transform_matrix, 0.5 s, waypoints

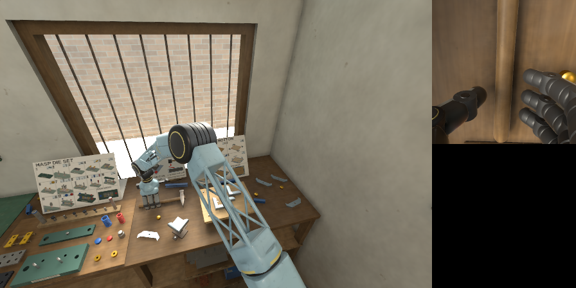R 731 410 42, 0 -1 -100, -100 -2 0, 46, tips 0 -35 176, 30 33 178, 0 34 178, -30 34 178. Base. Head -12 33. Camera 27 185 871, 82 -18 -55, -21 -98 0
matrix: 0.020 -1.000 0.000 0.731 -1.000 -0.020 -0.006 0.410 0.006 0.000 -1.000 0.042; gripper: 0.046; thumb: 0.000 -0.035 0.176; index: 0.030 0.033 0.178; middle: 0.000 0.034 0.178; ring: -0.030 0.034 0.178
base: 0.000 0.000 0.000
head: -0.212 0.584

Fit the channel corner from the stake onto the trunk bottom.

matrix: 0.020 -1.000 -0.001 0.731 -1.000 -0.020 -0.007 0.410 0.007 0.001 -1.000 0.070; thumb: 0.000 -0.037 0.176; middle: 0.000 0.033 0.178; ring: -0.030 0.033 0.178
base: 0.000 0.000 0.001
